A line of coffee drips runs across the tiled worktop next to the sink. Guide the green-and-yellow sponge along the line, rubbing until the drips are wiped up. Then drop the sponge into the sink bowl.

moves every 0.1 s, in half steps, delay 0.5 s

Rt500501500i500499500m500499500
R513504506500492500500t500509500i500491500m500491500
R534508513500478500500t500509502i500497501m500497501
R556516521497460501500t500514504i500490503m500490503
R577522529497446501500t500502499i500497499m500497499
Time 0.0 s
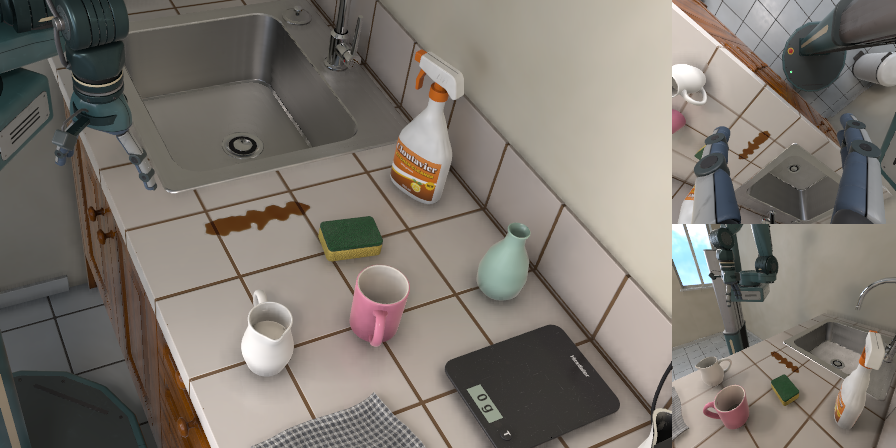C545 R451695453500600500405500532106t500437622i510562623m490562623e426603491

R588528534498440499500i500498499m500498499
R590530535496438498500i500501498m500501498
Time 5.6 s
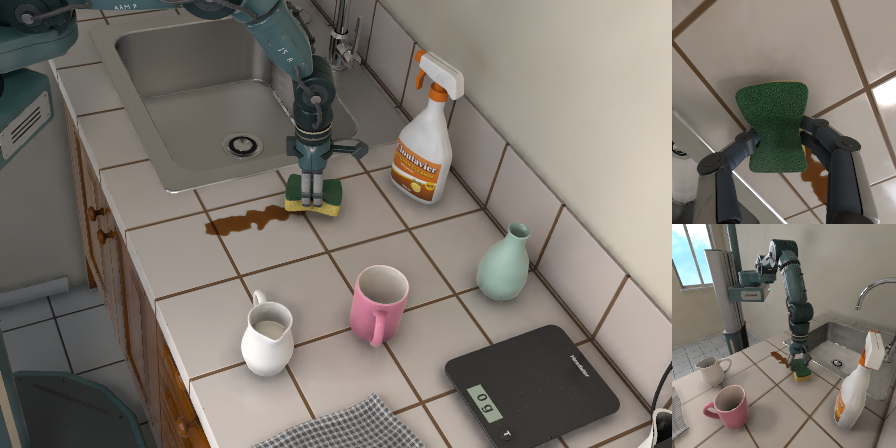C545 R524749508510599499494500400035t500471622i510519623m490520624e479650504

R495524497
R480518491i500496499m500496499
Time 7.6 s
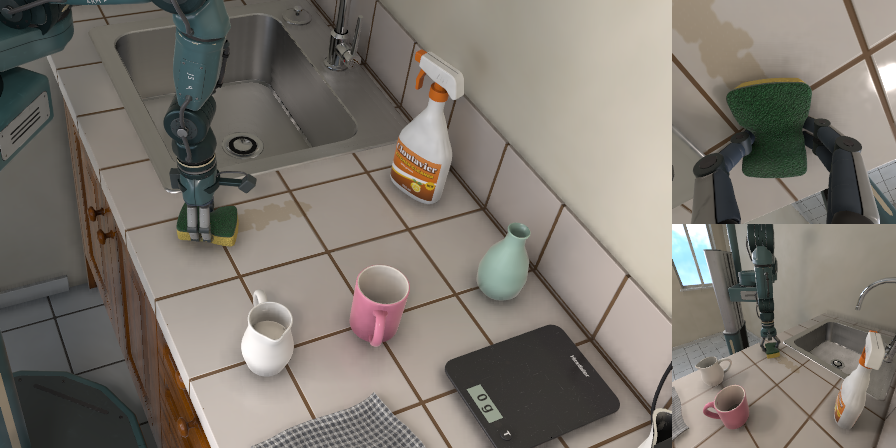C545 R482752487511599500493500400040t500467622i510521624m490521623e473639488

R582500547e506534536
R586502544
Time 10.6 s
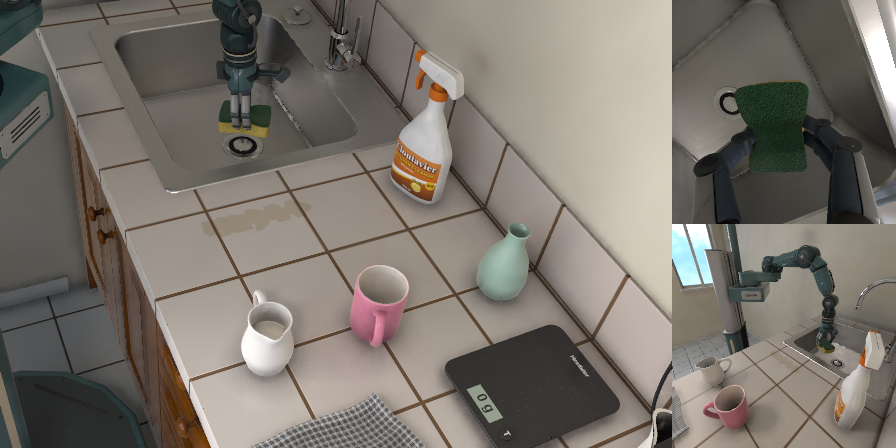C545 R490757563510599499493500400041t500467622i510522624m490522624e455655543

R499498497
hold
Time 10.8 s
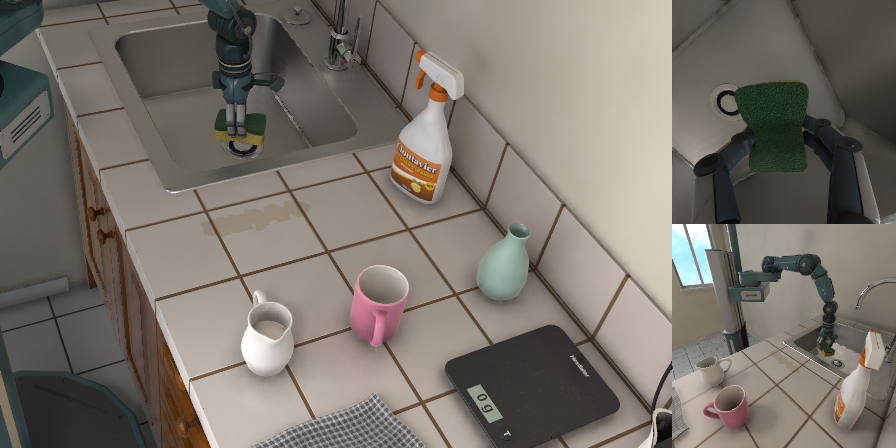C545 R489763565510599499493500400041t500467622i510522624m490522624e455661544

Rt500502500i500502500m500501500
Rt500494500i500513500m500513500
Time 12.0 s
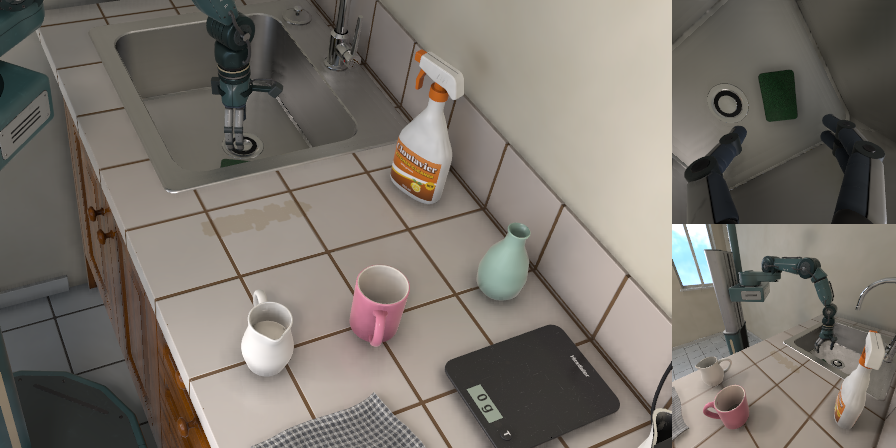C545 R489764565510599499493500400077t500454622i510545623m490545623e455662544

R487410485t500496499i500504499
R482412483
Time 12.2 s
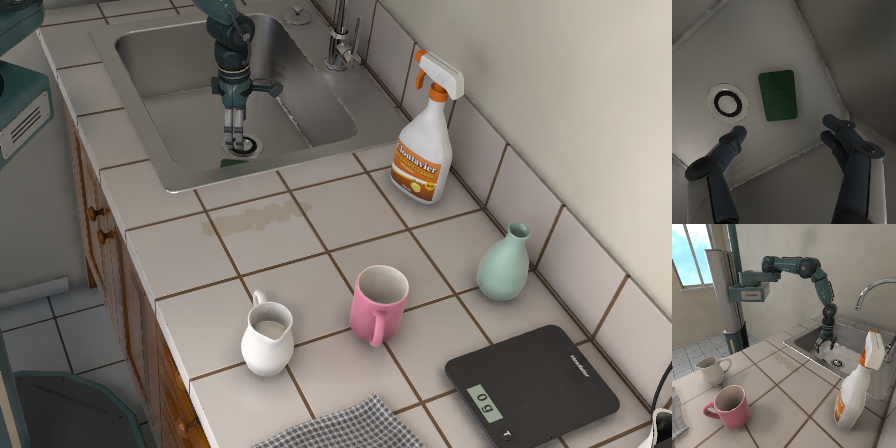C545 R489763565510599499493500400081t500452622i510547623m490547623e455660544

R480414477
R478418477
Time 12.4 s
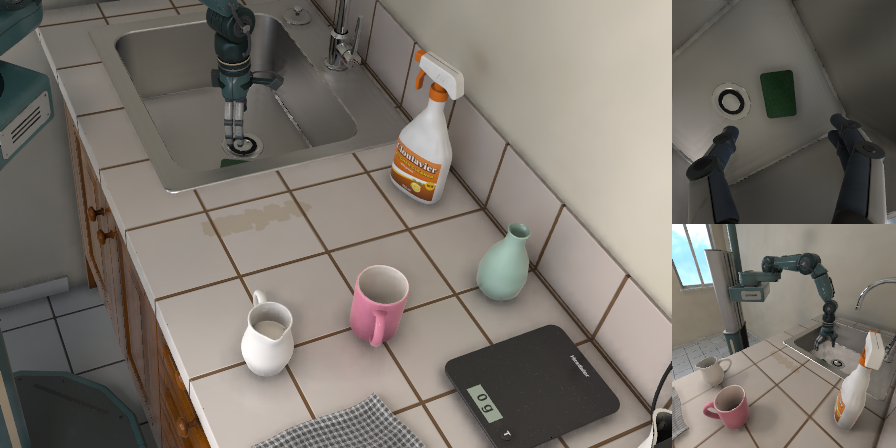C545 R488758565510599499493500400100t500442623i510556624m490556624e454657544

R481434478i500501500
R484452482
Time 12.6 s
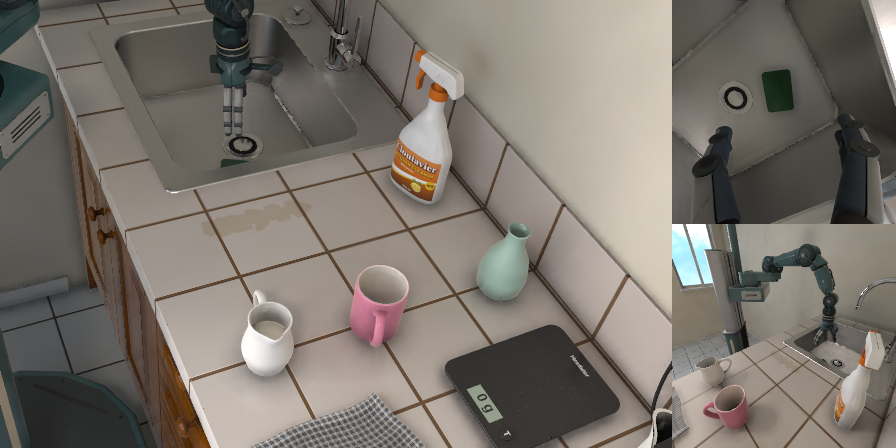C545 R487747563511599500493500400106t500438623i510562624m490562624e451645543

R492474490
hold
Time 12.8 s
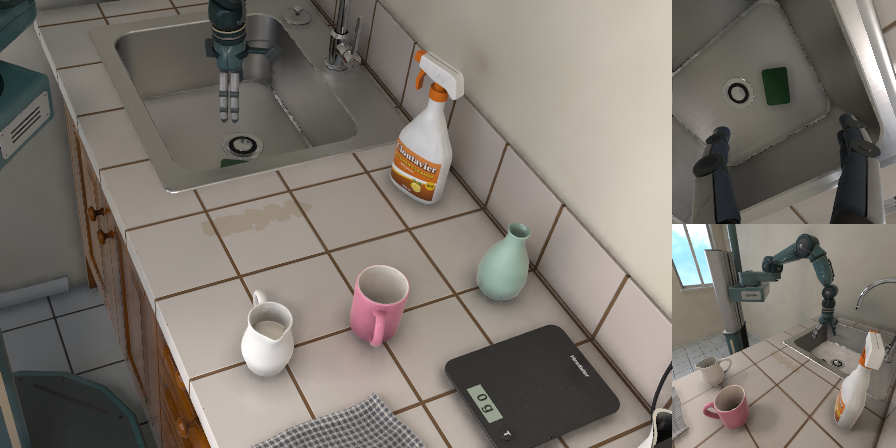C545 R485740562511599500493500400106t500436622i510562623m490563624e450641542

hold
hold
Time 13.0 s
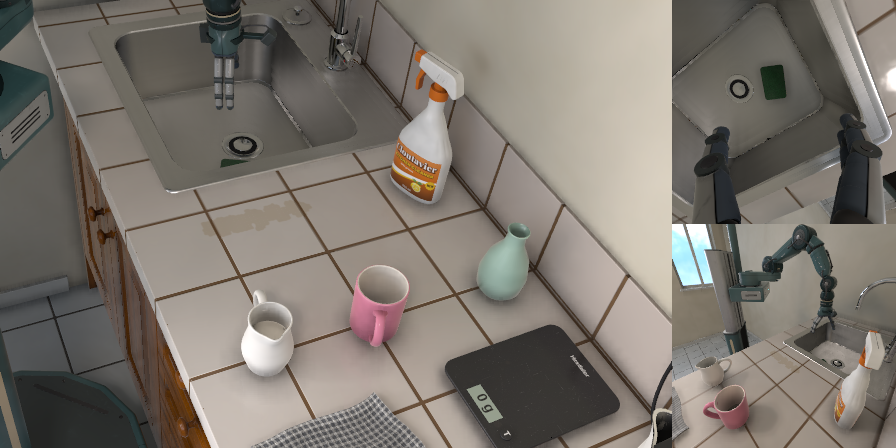C545 R483731560511599500494500400106t500436622i510562623m490563624e446633539

hold
hold
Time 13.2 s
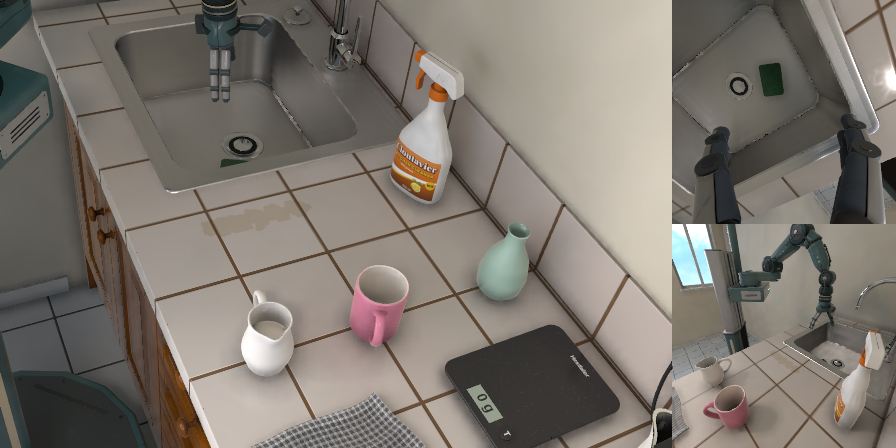C545 R482727558511599500494500400106t500436622i510563623m490563624e443627537

R502500496
hold
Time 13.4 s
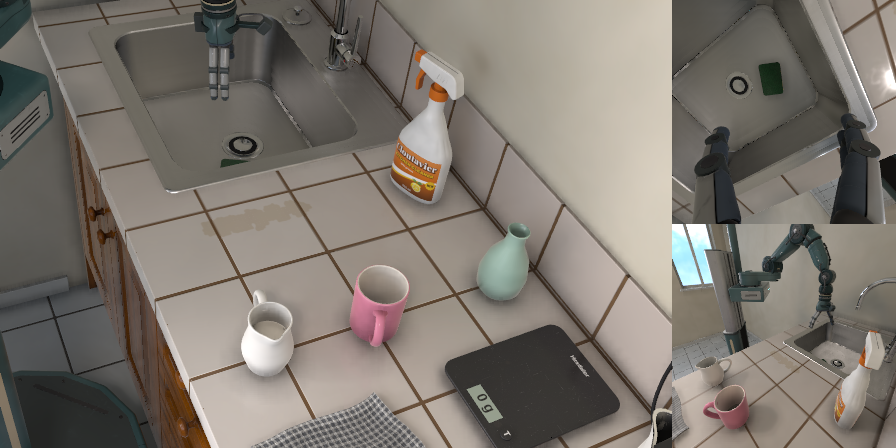C545 R482727558510599499494500400106t500436622i510563623m490563624e443627537

hold
R501498498
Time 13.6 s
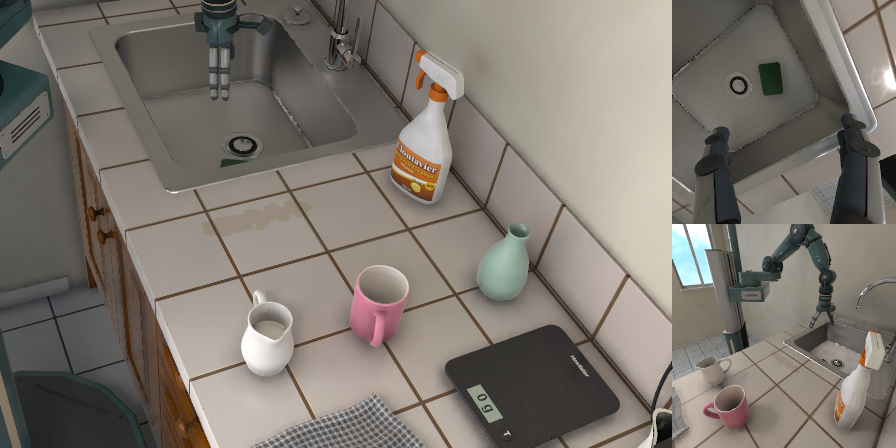C545 R482727558510599499494500400106t500436622i510563623m490563624e443627537

hold
hold
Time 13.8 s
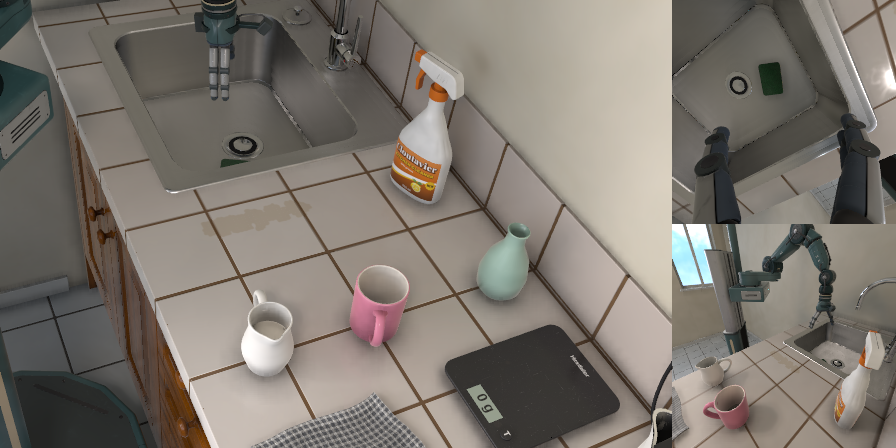C545 R482727558510599499493500400106t500436622i510563623m490563624e443627537

hold
hold
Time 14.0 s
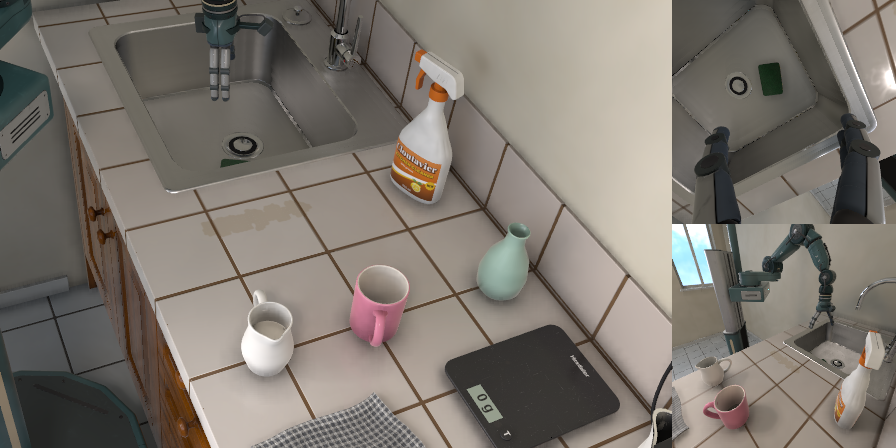C545 R482727558510599499493500400106t500436622i510563623m490563624e444628537

hold
hold
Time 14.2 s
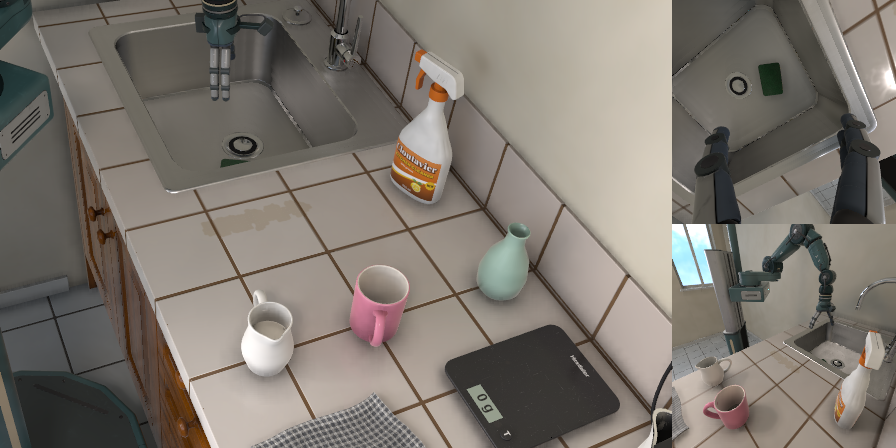C545 R482727558510599499493500400106t500436622i510563623m490563624e444628537

hold
hold
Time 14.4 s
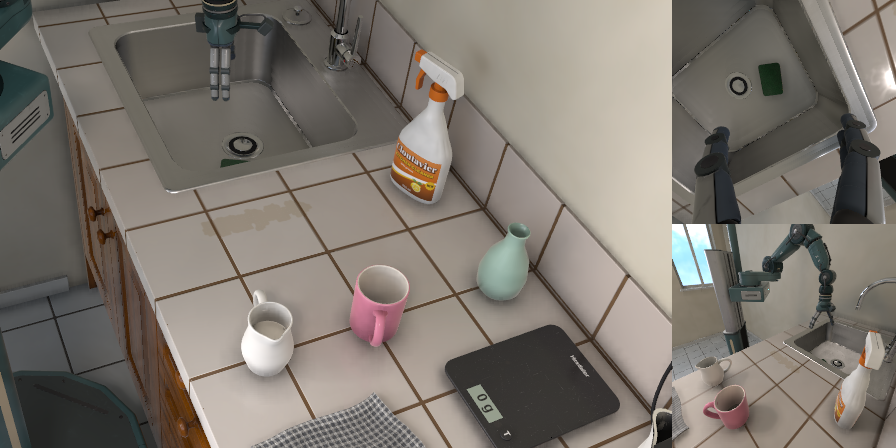C545 R482727558510599499493500400106t500436622i510563623m490563624e444628537

hold
hold
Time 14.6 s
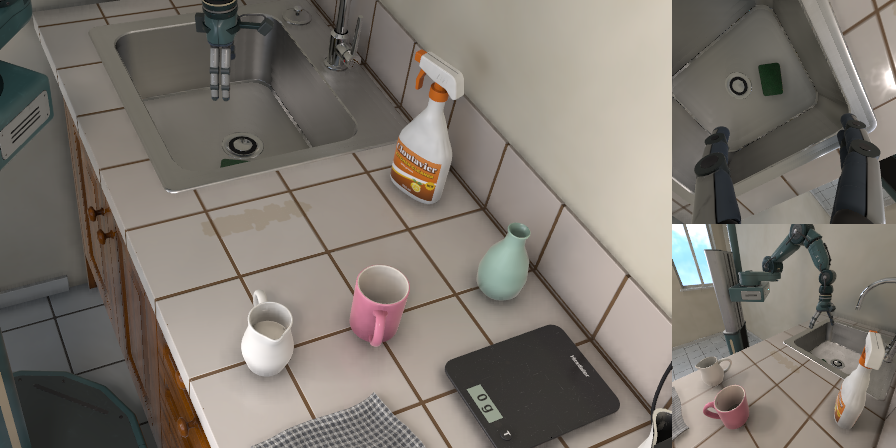C545 R482727558510599499493500400106t500436622i510563623m490563624e444628537

hold
hold
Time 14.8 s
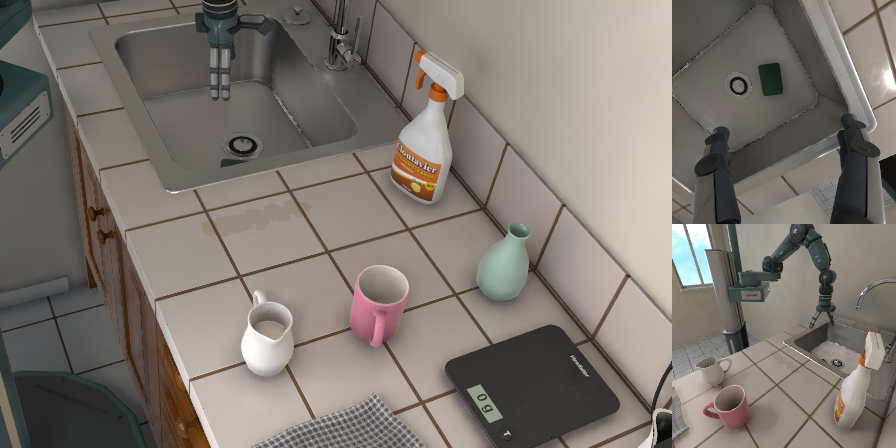C545 R482727558510599499493500400106t500436622i510563623m490563624e444628537

hold
hold
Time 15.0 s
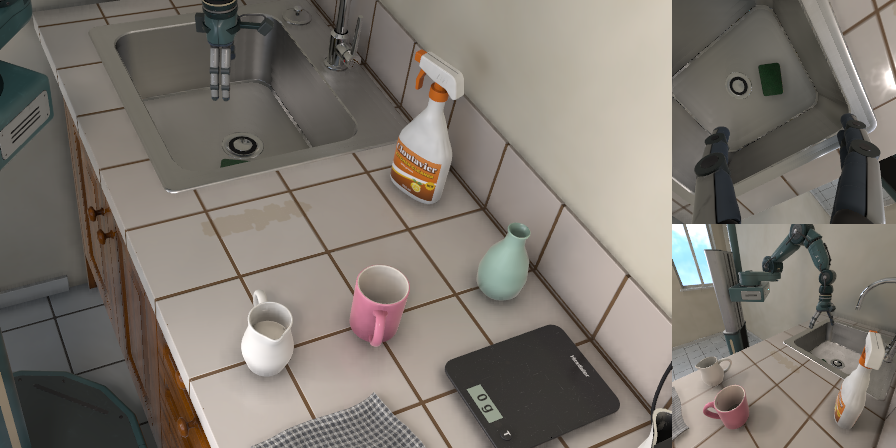C545 R482727558510599499493500400106t500436622i510563623m490563624e444628537

hold
hold
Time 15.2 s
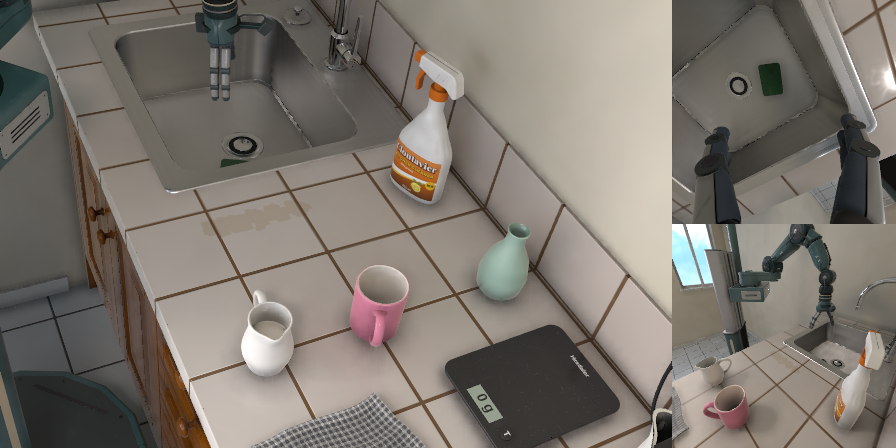C545 R482727558510599499493500400106t500436622i510563623m490563624e444628537

hold
hold
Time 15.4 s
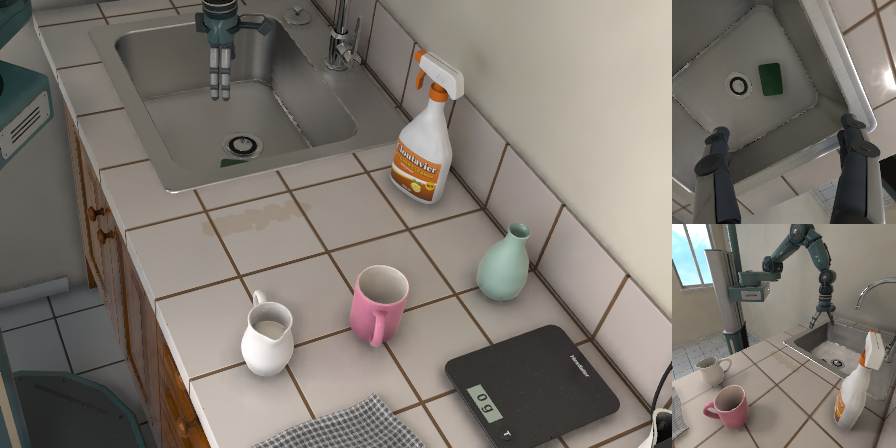C545 R482727558510599499493500400106t500436622i510563623m490563624e444628537

done
